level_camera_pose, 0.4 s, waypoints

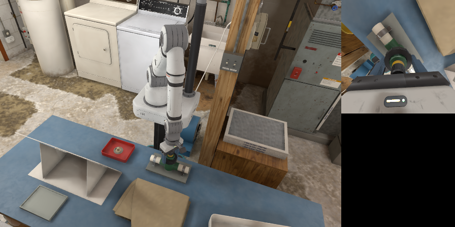R 61 919 734, 0 100 0, -79 0 -62, 70. Base. Camera 1013, 4 65 76, 100 -7 0
R515730433500600500421500438070 B500500500

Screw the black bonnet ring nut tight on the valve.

R515730433500600499402501519058
